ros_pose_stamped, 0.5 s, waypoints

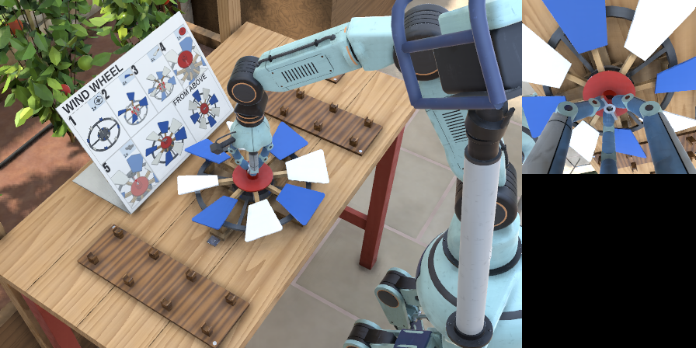R 440 146 105, 0 0 -100, 64 -77 0, 11, tips 0 -13 146, 13 6 146, -12 6 146. Base. Camera -113 916 1157, 37 -54 -75, -84 -55 -2
pose: {position: {x: 0.4395, y: 0.1458, z: 0.1050}, orientation: {x: -0.940, y: -0.343, z: -0.001, w: 0.001}}
gripper: {position: 0.0114}
thumb: {thumb_x: 0.0000, thumb_y: -0.0130, thumb_z: 0.1462}
index: {index_x: 0.0130, index_y: 0.0064, index_z: 0.1460}
middle: {middle_x: -0.0120, middle_y: 0.0063, middle_z: 0.1459}
base: {forward: 0.0000, left: 0.0000, turn_left: 0.000}

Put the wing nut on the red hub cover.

pose: {position: {x: 0.4409, y: 0.1455, z: 0.1050}, orientation: {x: -0.976, y: -0.217, z: -0.001, w: 0.001}}
gripper: {position: 0.0002}
thumb: {thumb_x: 0.0010, thumb_y: -0.0041, thumb_z: 0.1412}
index: {index_x: -0.0029, index_y: -0.0005, index_z: 0.1371}
middle: {middle_x: 0.0006, middle_y: 0.0017, middle_z: 0.1393}
base: {forward: 0.0001, left: 0.0000, turn_left: 0.000}
